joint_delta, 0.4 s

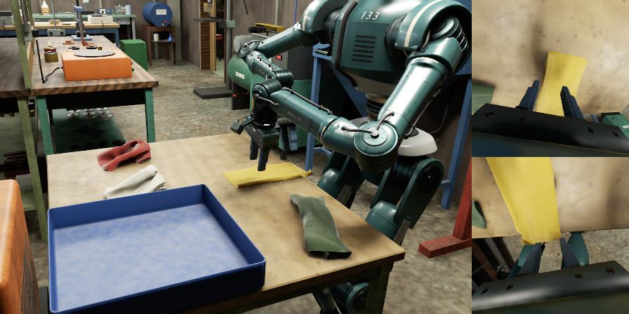R joints 46 60 -88 142 51 -66 83, 219 -119 57, -1 35 -94, 1 -94 -35, 36. L joints 48 20 -66 103 59 -91 71, 384 -10 76, -3 -25 -97, 0 -97 25, 42. Torso joints 433. Base. Camera 873 958 518, -37 -85 -37, -92 40 2

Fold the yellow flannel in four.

R467639497487585706336500 L405624525665482602509500 T502 B500500500
